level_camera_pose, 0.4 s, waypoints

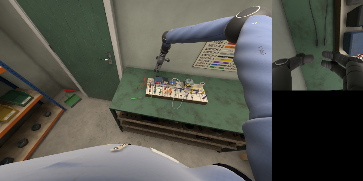R 228 651 799, -12 99 3, -36 -2 -93, 20, tips 0 -22 159, 15 21 160, -15 21 160. Base. Camera 753, 0 79 61, 100 0 0
R557663450488599503464498407020t500500500i500500500m500500500 B500500500

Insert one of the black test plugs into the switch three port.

R557670450488599503471499404020i500501500
